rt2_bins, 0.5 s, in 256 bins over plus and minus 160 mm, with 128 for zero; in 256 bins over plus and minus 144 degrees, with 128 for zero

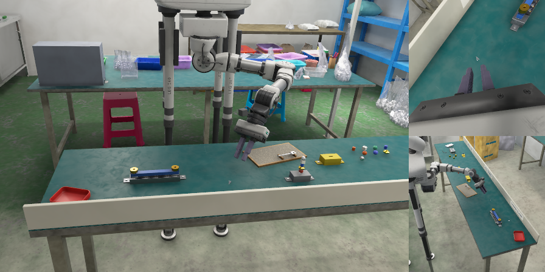R 760 60 933, 44 -45 -78, -71 -70 0, 19. Base. Camera 1729 -234 1502, -88 15 -44, 15 99 4

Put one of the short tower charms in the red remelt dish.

0 146 104 97 128 128 133 212 128 128 128
